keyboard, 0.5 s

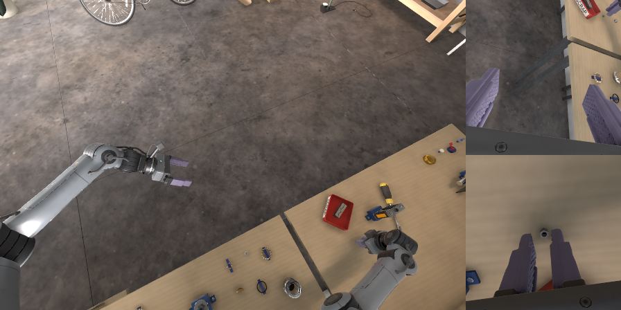R 576 929 -15, 0 100 0, -88 0 -47, 20. L -183 711 236, 80 59 0, 28 -38 -88, 94. Base. Camera 971, 0 92 40, 100 0 0

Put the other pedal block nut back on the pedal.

R> a2 f26 w1
